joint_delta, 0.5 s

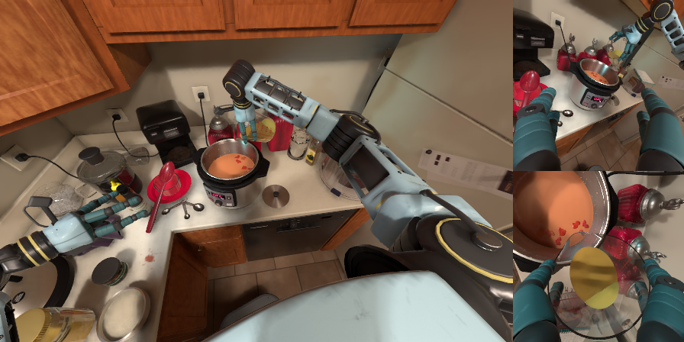R joints 77 31 -64 76 50 -95 48, 646 -232 351, 39 -20 -90, 89 -16 42, 112, tips 19 -65 130, 19 67 130, -19 63 131, -19 -62 132. L joints -5 22 15 126 -97 74 -111, 459 172 349, 50 -81 -30, -70 -58 41, 112, tips 19 66 131, 19 -66 131, -19 -66 131, -19 66 131. Torso joints 942. Base. Head -25 49. Camera 126 -32 729, 59 -27 -76, -42 -91 0

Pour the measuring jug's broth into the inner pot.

R505453417504398476507490t499519504i501468506m501465504r501535504 L499500501500501500499500 B500500500
